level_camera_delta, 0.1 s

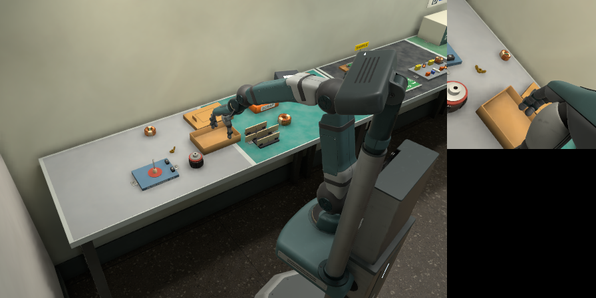R -3 932 1219, 0 100 0, -67 0 74, 74, tips 15 3 125, 21 91 126, 4 91 125. Base. Camera 1868, 0 64 76, 100 0 0

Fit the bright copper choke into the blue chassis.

R547500536500512500501t500500500i500500500m500500500 B500500500
